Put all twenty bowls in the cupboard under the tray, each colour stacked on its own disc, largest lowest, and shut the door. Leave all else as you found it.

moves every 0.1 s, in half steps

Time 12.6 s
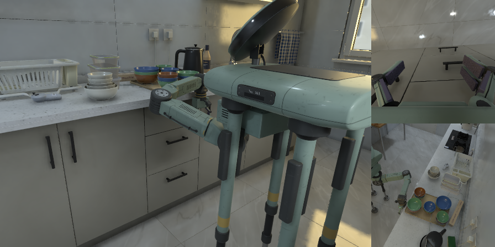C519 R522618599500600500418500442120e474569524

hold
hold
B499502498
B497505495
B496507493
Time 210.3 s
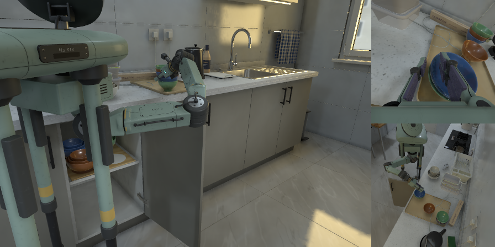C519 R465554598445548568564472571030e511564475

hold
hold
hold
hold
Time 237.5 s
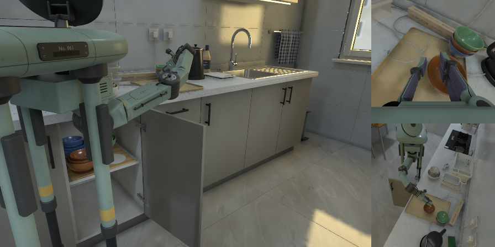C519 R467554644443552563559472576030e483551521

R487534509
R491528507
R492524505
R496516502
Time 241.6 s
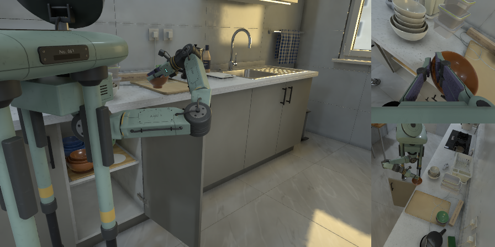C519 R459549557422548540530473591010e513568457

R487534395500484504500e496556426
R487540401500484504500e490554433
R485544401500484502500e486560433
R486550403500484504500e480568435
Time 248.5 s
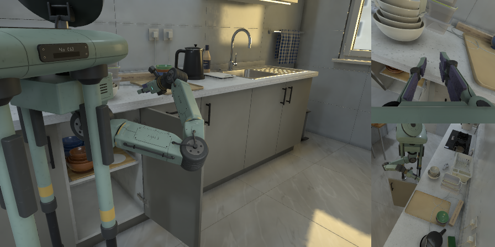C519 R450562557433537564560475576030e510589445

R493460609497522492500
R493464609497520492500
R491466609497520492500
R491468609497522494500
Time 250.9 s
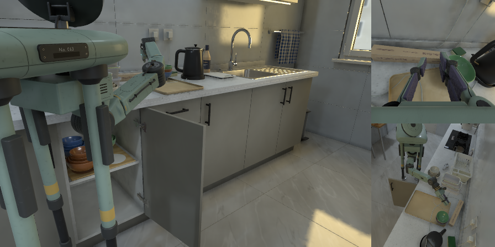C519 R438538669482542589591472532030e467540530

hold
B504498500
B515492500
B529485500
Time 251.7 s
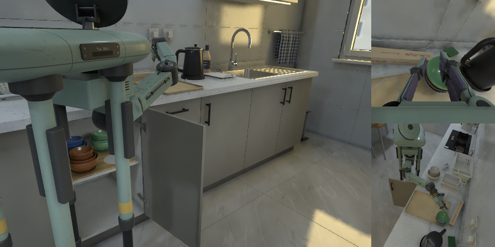C519 R453538681482542589591472532030e482540542

hold
hold
hold
hold
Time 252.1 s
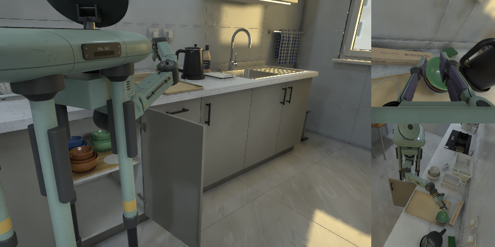C519 R453538681482542589591472532030e482540542

hold
hold
R500502502
R497508508
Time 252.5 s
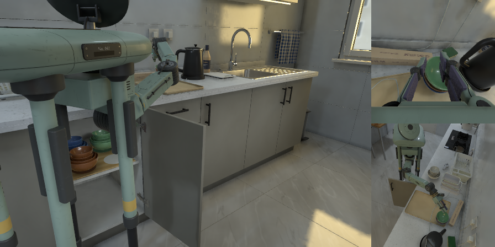C519 R453538681482542589591472532030e482540542

R491518515
R488528519
R490534519
R491536517
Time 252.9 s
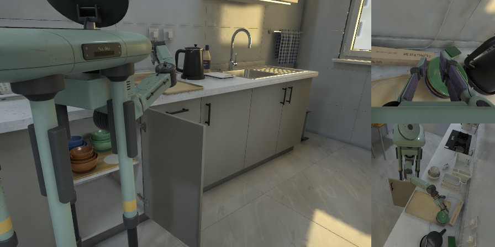C519 R451544685482542589591472532030e479543545

R493534513
R497528508
R497524506
R498512502
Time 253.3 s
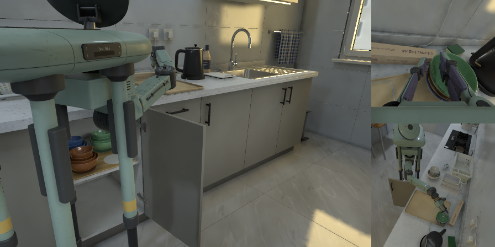C519 R450550687482542589591472532030e478546546

R500504500
hold
R500500500500500500470
hold
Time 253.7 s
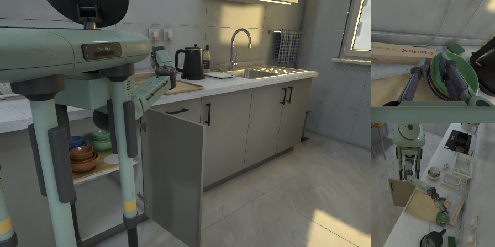C519 R450550687482542589591472532026e478547546

hold
R500500500
hold
hold
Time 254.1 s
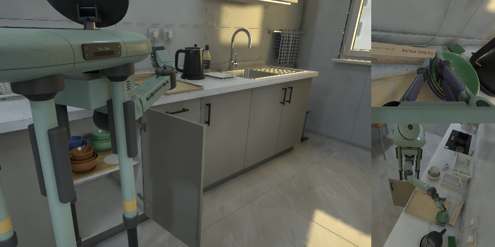C519 R450550687482542589591472532010e478547546

hold
hold
hold
R500496500502500496500
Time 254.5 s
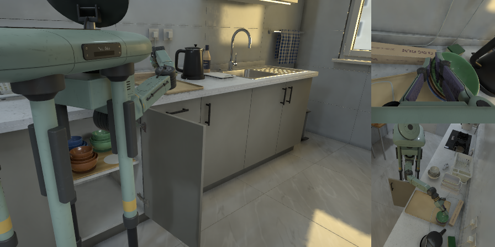C519 R450550687482542589591472532009e478547546

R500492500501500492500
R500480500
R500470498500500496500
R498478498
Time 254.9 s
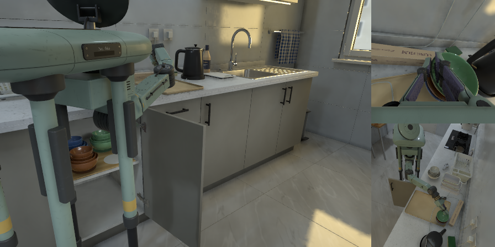C519 R450546687483543589589468532009e477545546

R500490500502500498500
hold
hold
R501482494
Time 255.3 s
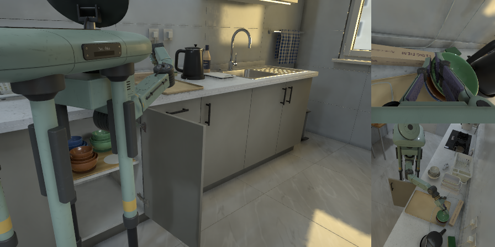C519 R450545687484542589589468532009e476544546

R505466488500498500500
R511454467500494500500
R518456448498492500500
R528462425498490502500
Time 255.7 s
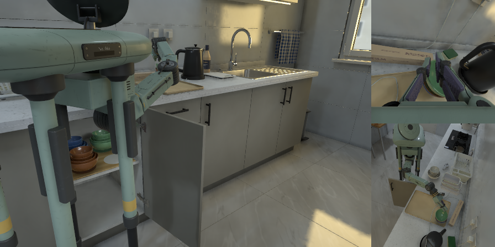C519 R453536678480542588588468535010e482540542

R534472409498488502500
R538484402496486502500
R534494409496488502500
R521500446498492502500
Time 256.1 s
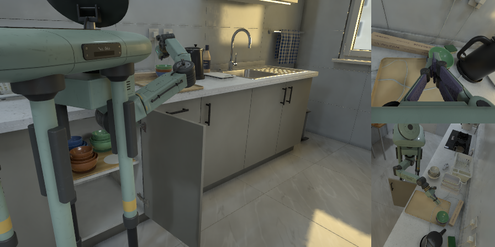C519 R461533659473543586586470542000e500539526

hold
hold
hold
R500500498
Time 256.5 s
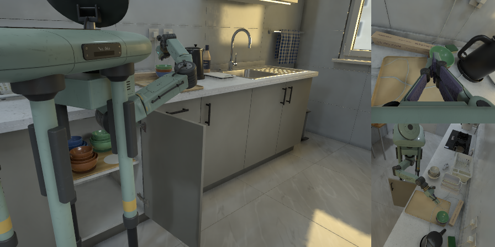C519 R460533658472543586585470543000e502539525

hold
hold
R497502510500502500530
R492506523500504500500
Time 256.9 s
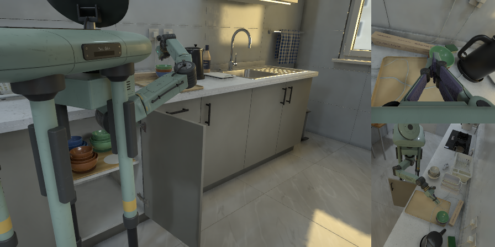C519 R460533660472543586586470543000e501539525

R487508537500506502500
R486510545500508502500
R482512550500510502500
R482510550502510502500
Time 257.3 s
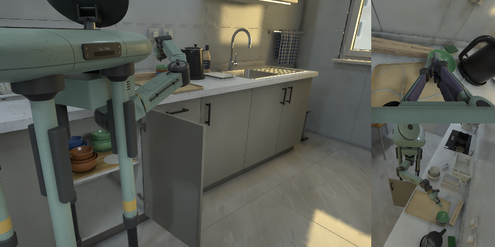C519 R456536670476543587588472538004e494539532

R484510550502510502500
R486512547500508500500
R487510537500508500500
R492506525
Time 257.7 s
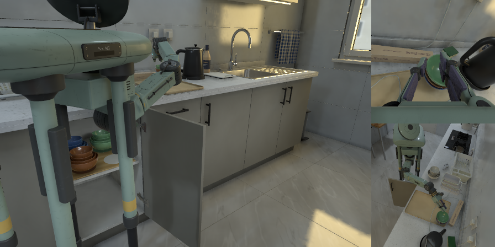C519 R453538679481542589590472533030e485540540

R497500512
hold
R500500500
hold
hold
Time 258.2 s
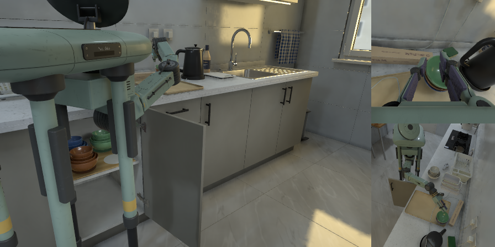C519 R453538680481542589590472532030e483540541

R497508508
R492518519
R488528523
R488532523
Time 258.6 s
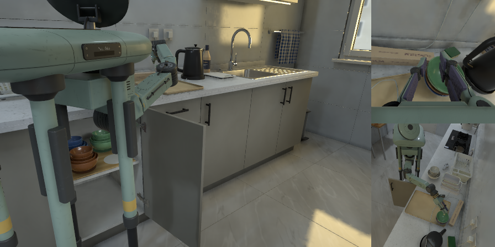C519 R451542683481542589590472532030e480542544

R490534519
R491534515
R497530510
R499524506
